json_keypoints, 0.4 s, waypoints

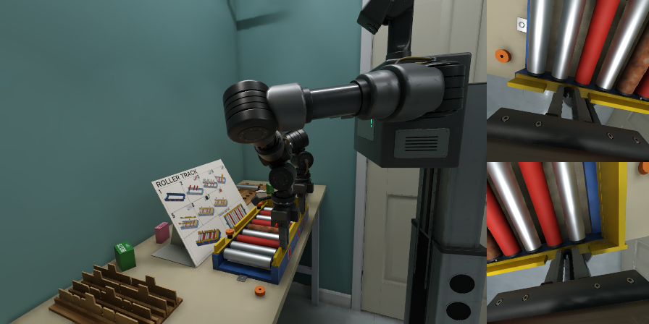R 333 -102 72, 0 0 -100, -18 -98 0, 17. L 384 170 72, 0 0 -100, -18 -98 0, 17. Base. Camera 327 861 452, 24 -95 -18, -97 -23 -5
{"right": {"points": [333.8, -101.5, 192.1, 336.9, -83.4, 72.0, 330.1, -119.7, 72.1]}, "left": {"points": [384.2, 169.9, 192.0, 380.8, 151.9, 71.9, 387.6, 188.2, 72.0]}, "base": [0.0, 0.0, 0.000]}

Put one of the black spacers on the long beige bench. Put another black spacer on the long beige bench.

{"right": {"points": [334.2, -110.5, 239.3, 336.7, -95.2, 119.3, 331.3, -125.7, 119.3]}, "left": {"points": [387.5, 180.4, 239.9, 384.8, 164.7, 120.0, 390.4, 195.6, 119.9]}, "base": [0.2, 0.0, 0.000]}
